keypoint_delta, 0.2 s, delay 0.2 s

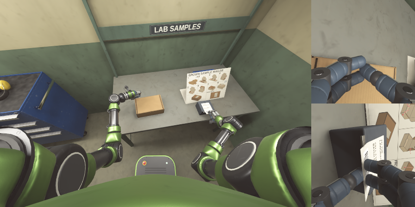R 473 807 402, -15 50 86, -9 -87 49, 0, tips 0 -4 144, 12 8 146, -12 8 146. L -146 732 550, 40 71 58, 79 -59 18, 0, tips 0 4 145, 12 -5 146, -12 -4 146. Base. Head 0 58. Camera 891, 0 85 53, 100 0 0

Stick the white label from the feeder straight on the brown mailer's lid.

R501487494501505496500498501t500523485i500480490m500480490 L500500500504497501497502499t500499500i500502499m500502499 B500500500
